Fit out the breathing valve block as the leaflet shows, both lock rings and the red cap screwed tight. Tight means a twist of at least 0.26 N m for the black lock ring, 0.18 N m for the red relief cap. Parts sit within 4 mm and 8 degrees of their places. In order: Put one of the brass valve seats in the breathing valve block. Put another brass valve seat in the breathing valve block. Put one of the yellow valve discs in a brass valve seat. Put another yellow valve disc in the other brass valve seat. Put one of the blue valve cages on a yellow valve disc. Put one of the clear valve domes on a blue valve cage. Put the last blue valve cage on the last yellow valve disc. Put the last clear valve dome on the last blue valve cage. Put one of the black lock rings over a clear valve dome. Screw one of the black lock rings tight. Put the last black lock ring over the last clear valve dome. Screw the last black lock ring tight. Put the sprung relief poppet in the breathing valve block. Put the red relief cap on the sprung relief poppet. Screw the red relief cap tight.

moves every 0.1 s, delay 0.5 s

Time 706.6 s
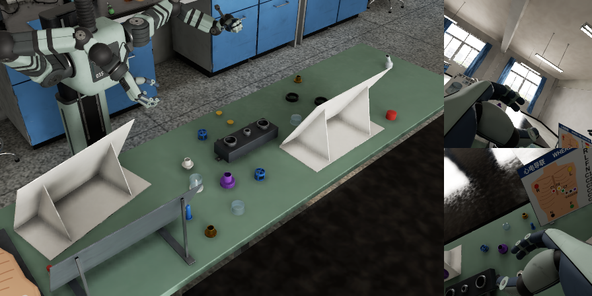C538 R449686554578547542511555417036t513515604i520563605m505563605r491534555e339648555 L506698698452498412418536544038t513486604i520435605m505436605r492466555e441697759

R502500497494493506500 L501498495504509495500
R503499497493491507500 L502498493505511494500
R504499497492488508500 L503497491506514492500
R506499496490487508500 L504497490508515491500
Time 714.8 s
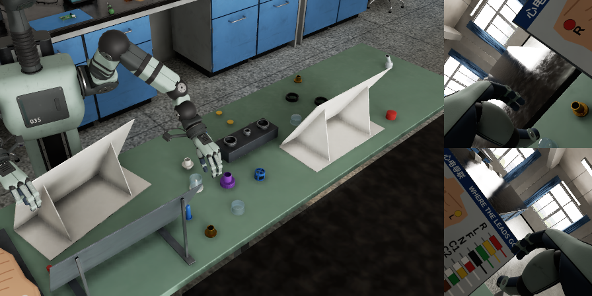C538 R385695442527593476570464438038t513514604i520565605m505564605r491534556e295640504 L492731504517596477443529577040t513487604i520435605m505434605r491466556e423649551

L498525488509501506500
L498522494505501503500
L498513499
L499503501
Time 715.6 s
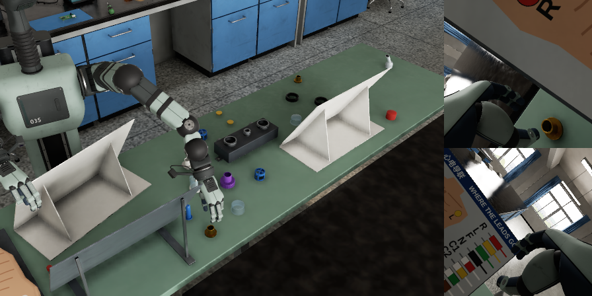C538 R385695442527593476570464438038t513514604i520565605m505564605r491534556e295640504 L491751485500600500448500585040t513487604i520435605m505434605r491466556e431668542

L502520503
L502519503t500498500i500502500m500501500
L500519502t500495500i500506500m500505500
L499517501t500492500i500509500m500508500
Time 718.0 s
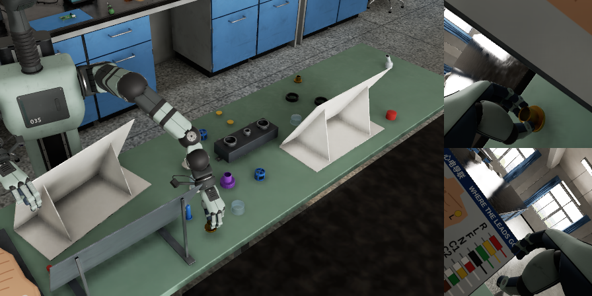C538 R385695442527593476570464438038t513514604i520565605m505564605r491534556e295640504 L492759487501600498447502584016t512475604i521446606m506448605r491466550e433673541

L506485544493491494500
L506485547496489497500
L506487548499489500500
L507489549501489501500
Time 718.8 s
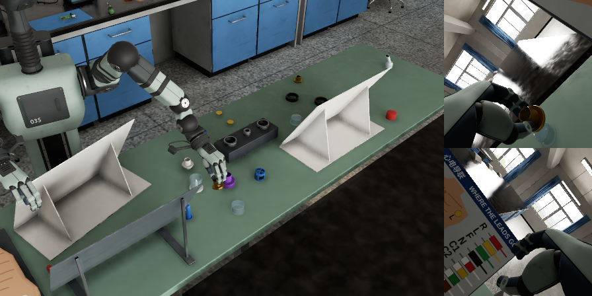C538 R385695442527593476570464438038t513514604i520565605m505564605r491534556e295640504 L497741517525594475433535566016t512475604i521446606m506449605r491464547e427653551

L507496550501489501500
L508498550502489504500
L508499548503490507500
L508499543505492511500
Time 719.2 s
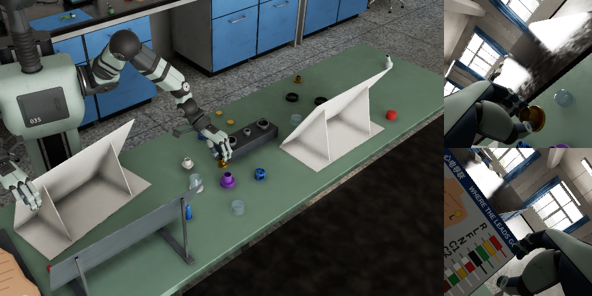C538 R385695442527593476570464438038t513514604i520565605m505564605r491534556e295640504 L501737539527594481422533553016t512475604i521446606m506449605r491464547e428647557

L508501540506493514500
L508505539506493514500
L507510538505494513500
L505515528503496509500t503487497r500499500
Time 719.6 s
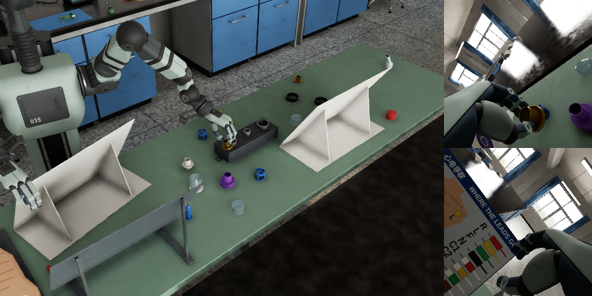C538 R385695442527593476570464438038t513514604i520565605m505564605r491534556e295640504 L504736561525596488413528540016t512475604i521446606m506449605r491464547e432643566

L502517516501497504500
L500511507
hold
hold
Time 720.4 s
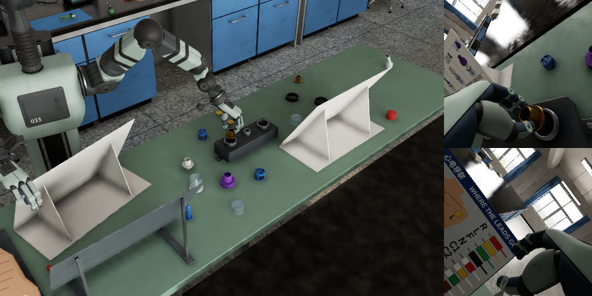C538 R385695442527593476570464438038t513514604i520565605m505564605r491534556e295640504 L509744585500600499404500528016t513476605i521446606m506449605r491463547e442647577

L498514503
L499513502
L499508501
L498505501
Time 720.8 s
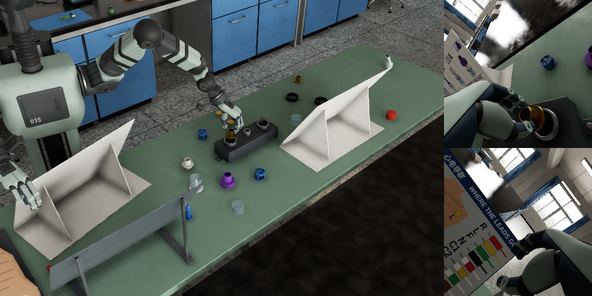C538 R385695442527593476570464438038t513514604i520565605m505564605r491534556e295640504 L508744585500600500404500528016t513476605i521446606m506449605r491463547e442647576

L498504501
hold
L499503500
hold
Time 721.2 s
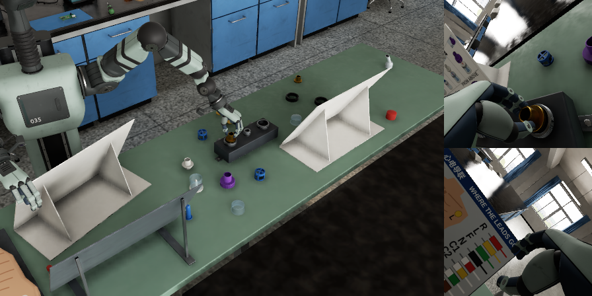C538 R385695442527593476570464438038t513514604i520565605m505564605r491534556e295640504 L509749586500600500404500528016t513476605i521446606m506449605r491463547e445649577

Lt502486496m500502499
hold
L499501500
L499500500
L499499501
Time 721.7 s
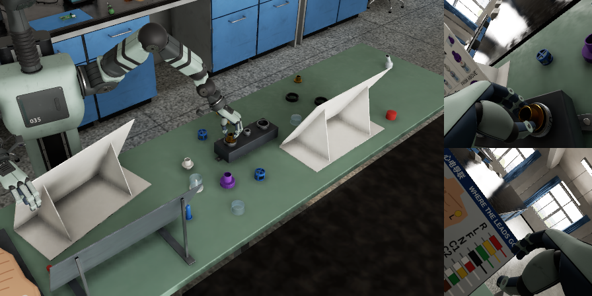C538 R385695442527593476570464438038t513514604i520565605m505564605r491534556e295640504 L508750586501600500404501528016t513476605i521446606m505450604r491463547e446650577

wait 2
L498500501
L498501501
L499502501
L499502501
L499503501
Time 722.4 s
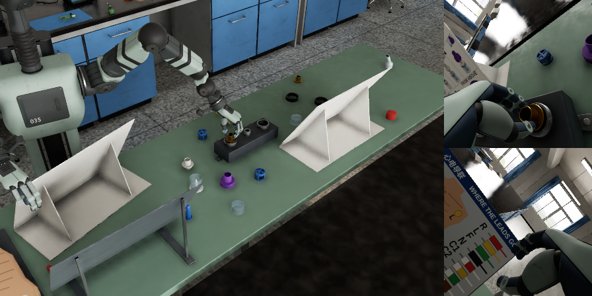C538 R385695442527593476570464438038t513514604i520565605m505564605r491534556e295640504 L508750586500600500404501528016t513476605i521446606m505450604r491463547e446650577

Li497510497m500502500
hold
hold
L499500502t501486495
L498499502
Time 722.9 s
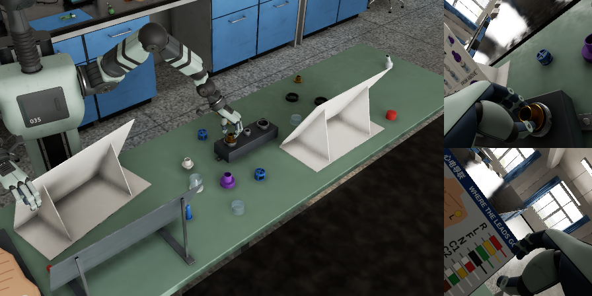C538 R385695442527593476570464438038t513514604i520565605m505564605r491534556e295640504 L508750586501600499404501528016t514476605i521446606m505450604r491463547e446650577

L498498502
L498496502
hold
hold
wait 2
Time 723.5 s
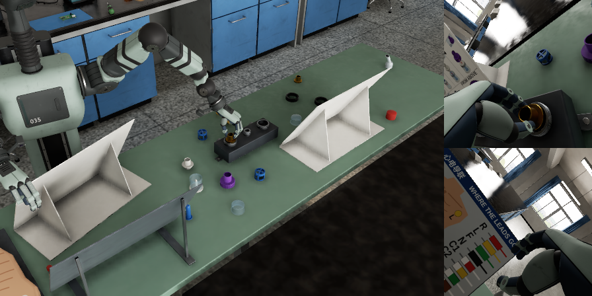C538 R385695442527593476570464438038t513514604i520565605m505564605r491534556e295640504 L508750586500600499404501528016t513476604i520445606m505449605r491463547e446650577

hold
L499498499
hold
L499500499
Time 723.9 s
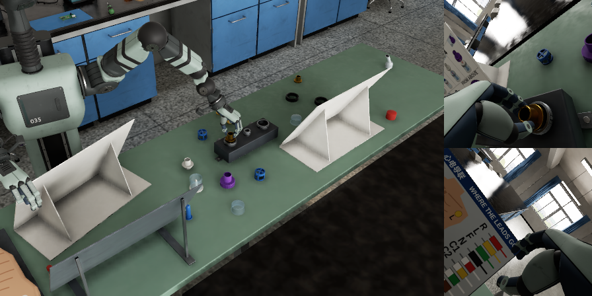C538 R385695442527593476570464438038t513514604i520565605m505564605r491534556e295640504 L508750587500600500404500528016t513475604i520445606m505449605r491463547e445649577

hold
L499501500
L498501500t501487496i499511496m500503498
L498502501
L499503501
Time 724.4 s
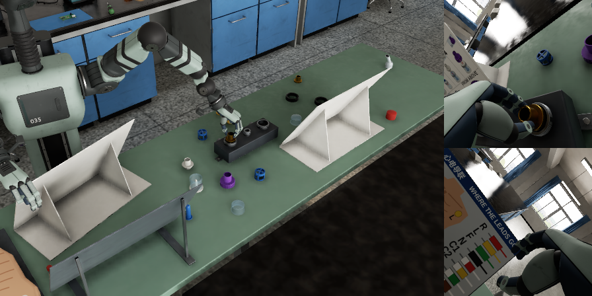C538 R385695442527593476570464438038t513514604i520565605m505564605r491534556e295640504 L508750586500600500404500528016t513475604i520445606m505449605r491463547e445649577

hold
L499499500
hold
hold
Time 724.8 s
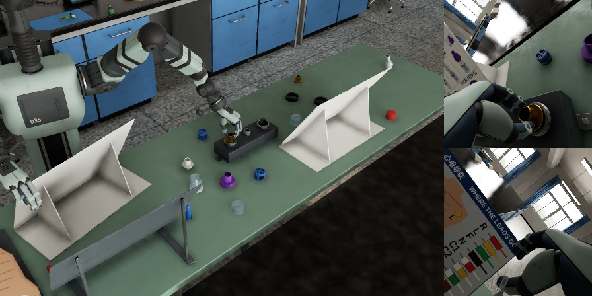C538 R385695442527593476570464438038t513514604i520565605m505564605r491534556e295640504 L508750586500600500404500528016t512475604i520446606m505449605r491463547e446650577

hold
L499500500
L499502500t503487497
L499504501
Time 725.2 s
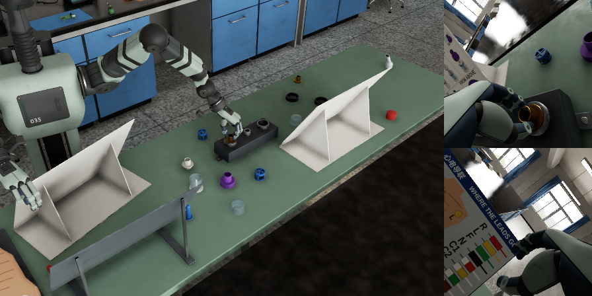C538 R385695442527593476570464438038t513514604i520565605m505564605r491534556e295640504 L508751586500600500404500528016t512475604i520446605m506449605r491463547e446650577

L499504501
L499503501
L499502500t503490497i498508498m500502499
Lt501497499i499503499m500501500
L499502501t500501500i500499500m500499500
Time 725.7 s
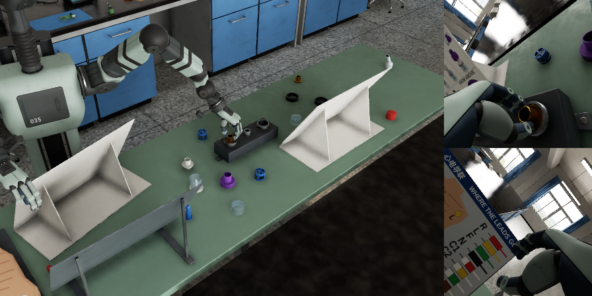C538 R385695442527593476570464438038t513514604i520565605m505564605r491534556e295640504 L508752586500600500404500528016t512476604i520446605m506449604r491463547e447651577

hold
L498501501t500501500i500499500m500498500
L499495501t500502500i500499500m500498500
L499487501t500505501i500497500m500496501
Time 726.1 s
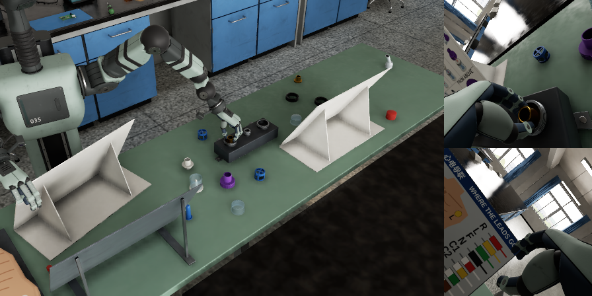C538 R385695442527593476570464438038t513514604i520565605m505564605r491534556e295640504 L508754586500600500404500528016t512476604i520446606m506449604r491463547e447652577

L497478498500501499500t500508500i500493499m500491500r500501502
L495473494499503498500t500502500i500498500m500496501r500501504
L491470483499506496500t500503500i500497500m500495500r500501504
L487471471499509496500t501504500i500496500m500494500r500501505e475485485
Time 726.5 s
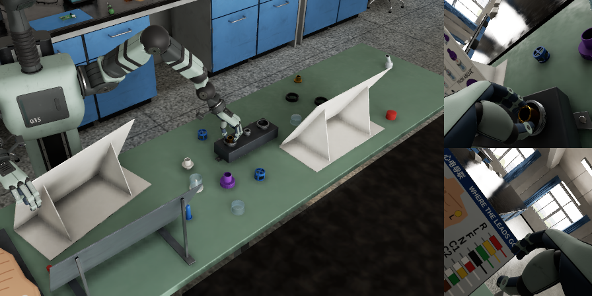C538 R385695442527593476570464438038t513514604i520565605m505564605r491534556e295640504 L508753586500600500404500528018t512476604i520444606m505448604r491463547e448652577

L484479462500509500500i500495500m500493500r500501504
L485490461502508504500r500501504
L489503471502506504500t500502500
L493511484501504502500
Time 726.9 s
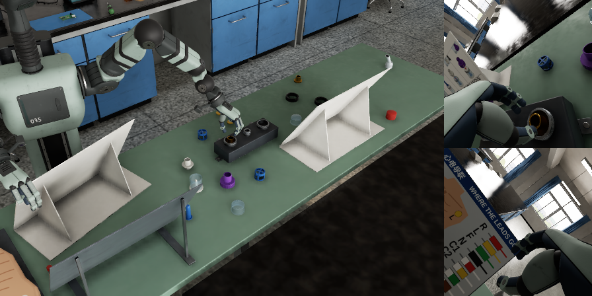C538 R385695442527593476570464438038t513514604i520565605m505564605r491534556e295640504 L507744584502600499405503531029t512482604i520440605m506441605r491464550e443647577

L497509494500502501500
hold
hold
hold
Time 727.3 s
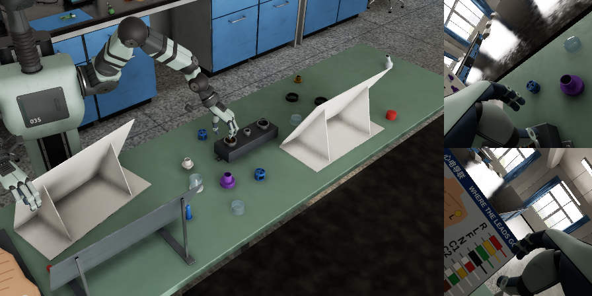C538 R385695442527593477570464438038t513514604i520565605m505564605r491534556e295640504 L501738566501600500410501543039t513486604i520435605m506435605r491466555e432643568

hold
B498503500
B495508500
B492513500
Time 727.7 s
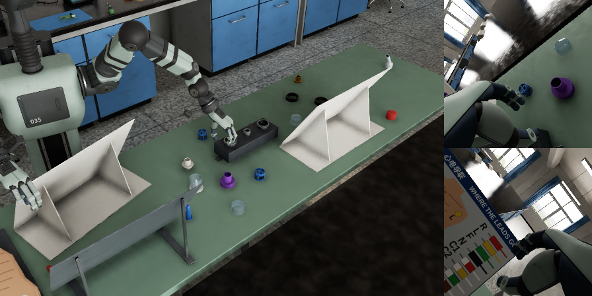C538 R385695442527593476570464439038t513514604i520565605m505564605r491534556e295640504 L500741565500600500411500545040t513487604i520435605m506434605r491466555e433644567

B489518500
B486524501
B483529501
B480534501
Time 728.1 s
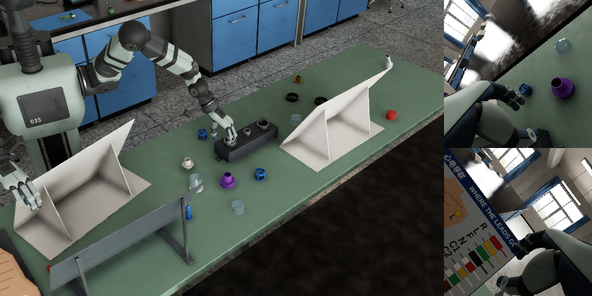C538 R385695442527593477570464438038t513514604i520565605m505564605r491534556e295640505 L500740565500600500411500545040t513487604i520435605m506434605r491466555e433644567

B477538501
B474542501
B472546501
B470549501
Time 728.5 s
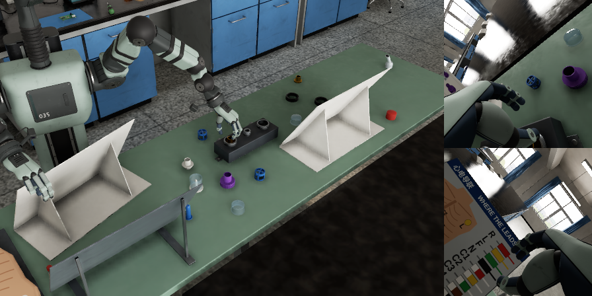C538 R391695452527593477570464439038t513514604i520565605m505564605r491534556e300640513 L506740575500600500411500545040t513487604i520435605m506434605r491466555e438644575

B468552501
B467555501
B466558501
B464559501
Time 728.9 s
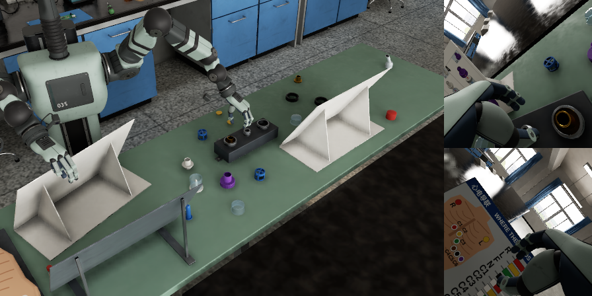C538 R402695469527593477571464439038t513514604i520565605m505564605r491534556e311640529 L517740592500600500410500545040t513487604i520435605m506434605r491466555e449644592

L499500501 B463560502
B463561502
B463561501
B463561501
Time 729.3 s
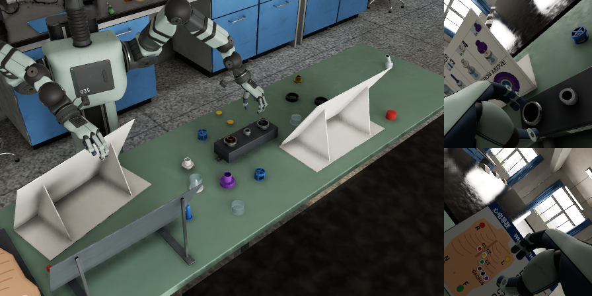C538 R418695493527593477571464439038t513514604i520565605m505564605r491534556e326640552 L532740617500600500410500544040t513487604i520435605m506434605r491466555e463644615

B464561502
B464560502
B465557501
B467555501
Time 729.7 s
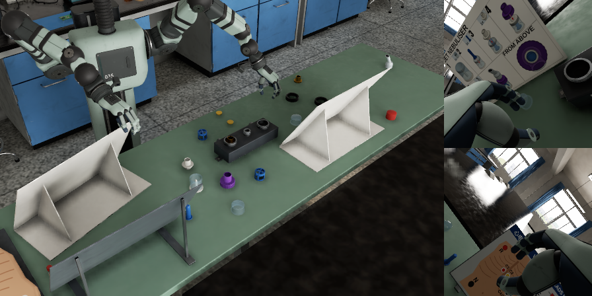C538 R437694524527593477571464439038t513514604i520565605m505564605r491534556e347640585 L551740648500600500410500544040t513487604i520435605m506434605r491466555e484644649

B468552501
B470550501
B472546501
B475542501
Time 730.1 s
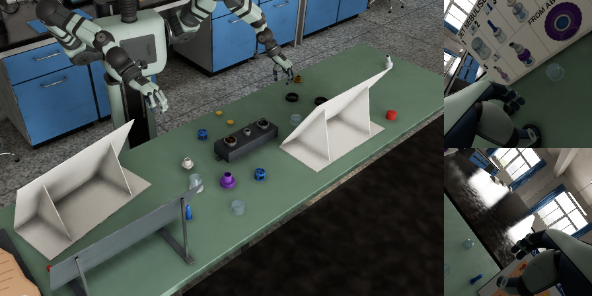C538 R453695547527593477571464440038t513514604i520565605m505564605r491534556e360640604 L566741672500600500410500543040t513487604i520435605m506434605r491466556e496644669

B477538501
B479534501
B482529501
B486524500
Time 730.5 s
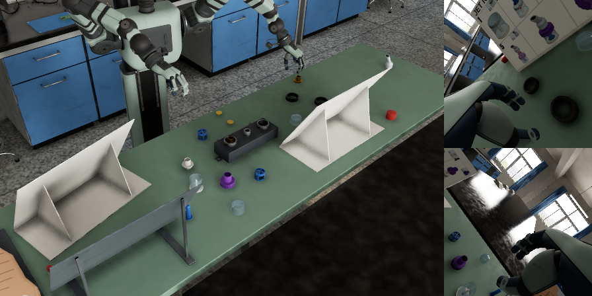C538 R467695570527593477571464440038t513514604i520565605m505564605r491534556e374641628 L579740695500600500410500543040t513487604i520435605m506434605r491466555e511644693

B489519500
B492513500
B495508500
hold
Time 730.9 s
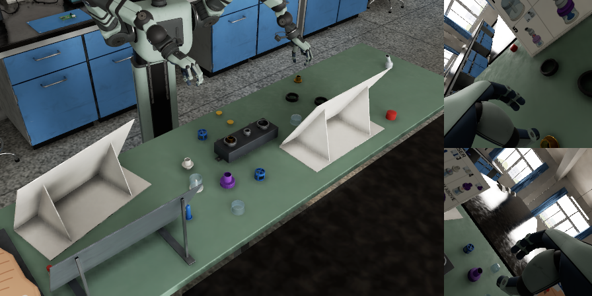C538 R477695587527593477572464440038t513514604i520565605m505564605r491534556e385641645 L590741712500600500410500543040t513487604i520435605m506434605r491466556e521644711

hold
hold
hold
hold
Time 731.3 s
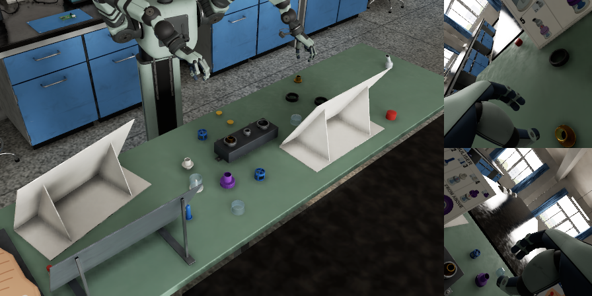C538 R482695594527593477572464440038t513514604i520565605m505564605r491534556e390641654 L594741720500600500410500543040t513487604i520435605m506434605r491466556e526644719

hold
hold
hold
R499501502 L498501501
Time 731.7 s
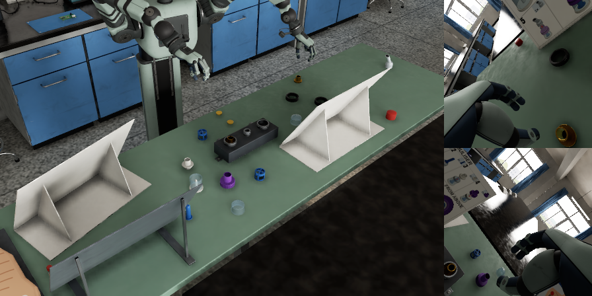C538 R482695594527593477572464440038t513514604i520565605m505564605r491534556e391641654 L594740719500600500410500543040t513487604i520435605m506434605r491466556e527644720

R504510508501499501500 L495511504
R510519517501498501500 L492523506500499500500
R517522527501496501500 L494528505
R522521535501495501500 L497525503500499500500
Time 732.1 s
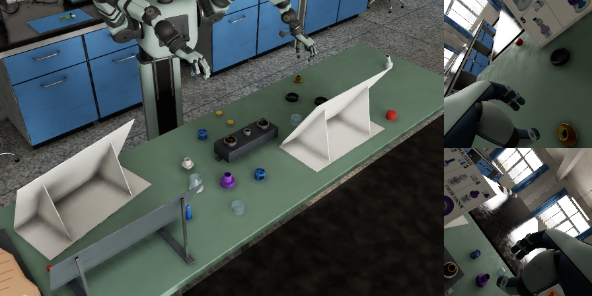C538 R482695594527593477572464440038t513514604i520565605m505564605r491534556e391640655 L594741720500600500410500543040t513487604i520435605m506434605r491466555e527644720

R525516540500495500500 L498515502
R526512542499494499500
R524516540499493499500
R521524536500493499500
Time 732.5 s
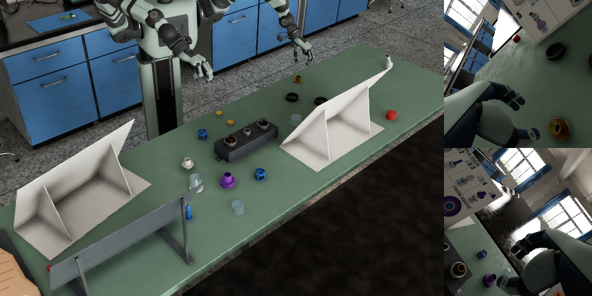C538 R486702601527594479574466442038t513514604i520565605m505564605r491534556e394641654 L592749721500600500409500542040t513487604i520435605m506434605r491466556e531648720

R518533530500493499500
R516540525500493500500
R513544520502493503500
R510546516503493506500
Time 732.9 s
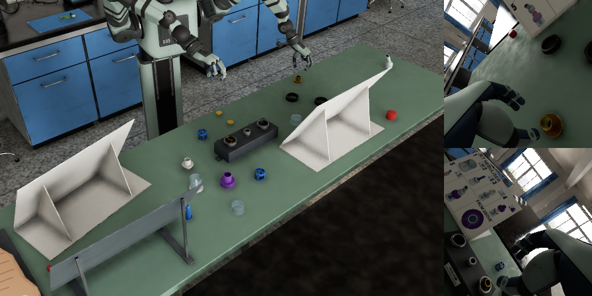C538 R497708617528594481578466448038t513514604i520565605m505564605r491534556e401640656 L592753722500600500409499542040t513487604i520435605m506434605r491466556e534650719

R507543511505494510500e524523490
R505539508506495514500e524522493
R504538506507496515500e526521498
R503537504506496515500e527522499
